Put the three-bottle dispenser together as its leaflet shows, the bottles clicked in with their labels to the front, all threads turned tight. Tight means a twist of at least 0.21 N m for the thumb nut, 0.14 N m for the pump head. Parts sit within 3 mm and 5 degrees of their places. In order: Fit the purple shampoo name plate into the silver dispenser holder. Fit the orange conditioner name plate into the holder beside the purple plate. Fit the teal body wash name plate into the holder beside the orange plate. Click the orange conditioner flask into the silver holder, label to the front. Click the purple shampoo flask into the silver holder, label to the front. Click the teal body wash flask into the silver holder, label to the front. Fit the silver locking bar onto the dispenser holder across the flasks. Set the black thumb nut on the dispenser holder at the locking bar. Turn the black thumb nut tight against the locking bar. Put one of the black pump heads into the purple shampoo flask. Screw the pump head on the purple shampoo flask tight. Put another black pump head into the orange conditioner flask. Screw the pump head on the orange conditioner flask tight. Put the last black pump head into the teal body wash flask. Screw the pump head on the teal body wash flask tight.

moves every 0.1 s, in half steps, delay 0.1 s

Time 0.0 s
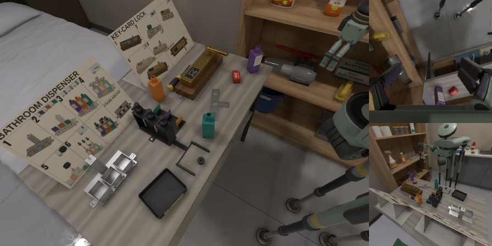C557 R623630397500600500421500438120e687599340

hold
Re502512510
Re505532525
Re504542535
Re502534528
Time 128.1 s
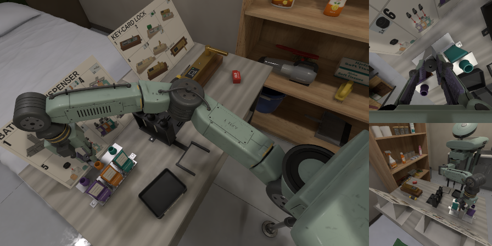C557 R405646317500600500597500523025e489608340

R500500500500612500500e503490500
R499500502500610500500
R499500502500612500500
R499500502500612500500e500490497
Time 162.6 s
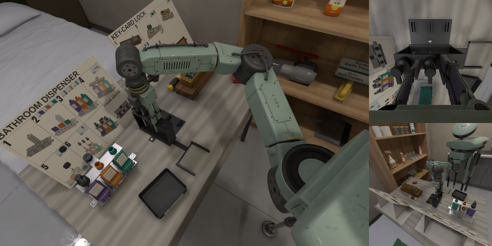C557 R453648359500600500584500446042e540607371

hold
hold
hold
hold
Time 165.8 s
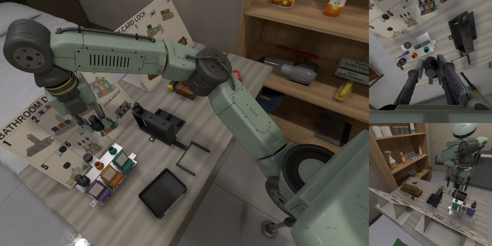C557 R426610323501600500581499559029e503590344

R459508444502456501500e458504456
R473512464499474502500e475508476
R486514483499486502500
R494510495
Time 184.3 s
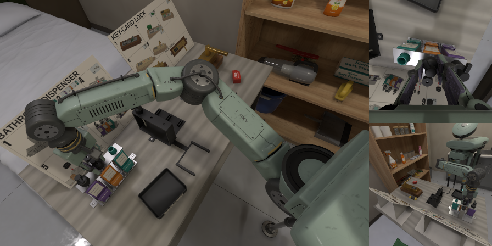C557 R416644310500600500451500413029e499596344

R504500498500578500500
R503500497501562498500e496510502
R503500497500548500500
R501500498498528499500
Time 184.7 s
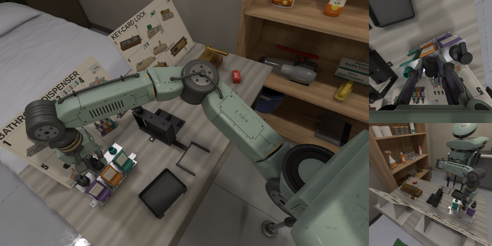C557 R416644310500600501413500451029e499596344

hold
R501500498500504500500
hold
hold
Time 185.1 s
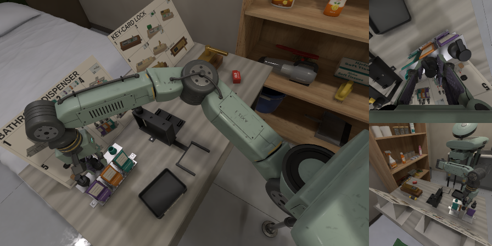C557 R416644310500600501409500458029e498596344

R500500500500502500511
hold
hold
hold
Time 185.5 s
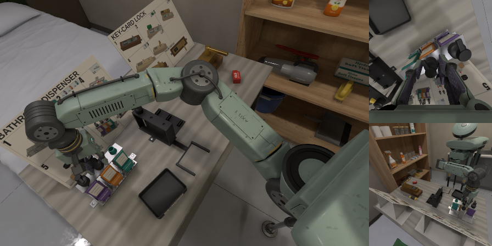C557 R416644310500600501409501458040e498596344

hold
hold
R500488500
R500474500
R501452498
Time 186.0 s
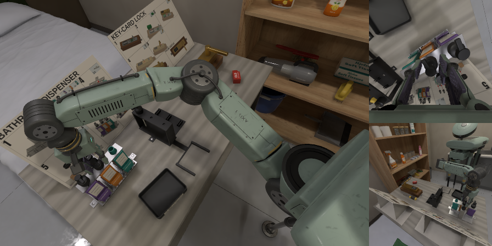C557 R416642310500600501409501459040e498596344

R503436505498494499500
R514442533498472499500
R525456563500446500506
R530476578500430500500e540502537
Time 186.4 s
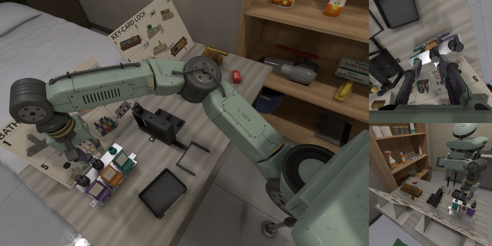C557 R418630315500600500416500445040e499593343

R532490580500420500500e540508539
R532498577500416500500e536516538
R530502570500416500500e531520534
R528502569501414498500e529518530
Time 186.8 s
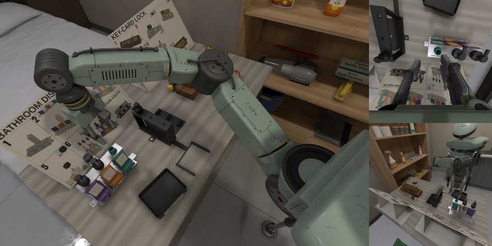C557 R426628332500600500462500407046e508595351

R527502567501416498500e528516526
R527504567500414500500e528518526
R528506569500414500500e529518525
R531506571501414498500e529518525
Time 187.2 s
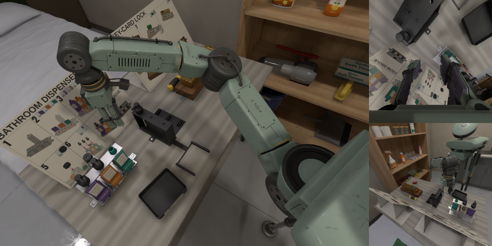C557 R432629347500600500526500403046e514599358

R530508576501416498500e533506520
R528514572500428500500e538496517
R526518565500442500500e535506517
R519518545500460500500e522512514
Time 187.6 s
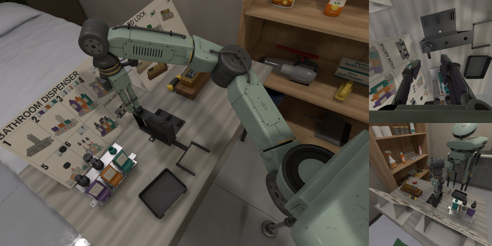C557 R438631363500600500575500433046e522601363

R510518525500478500500
R503512508501492498500
hold
R498500499500500500500
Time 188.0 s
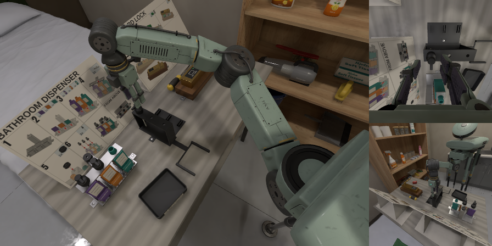C557 R440634368501600500584499446046e525603365

hold
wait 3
R503508497
R502518494500498500496
R501534496
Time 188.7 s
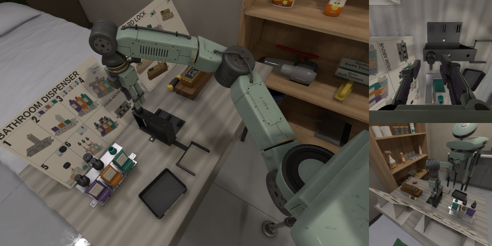C557 R441635367500600500584500446046e525603365

R501546498
R500544500
R500536500e508512506
R500530500
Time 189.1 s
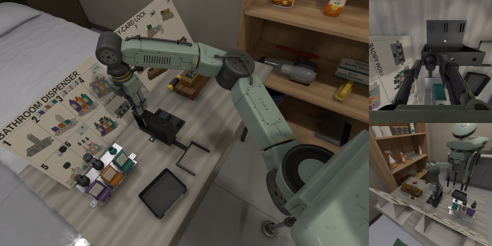C557 R441644367500600500584500446042e527608367

R502520501
R500510500
hold
hold
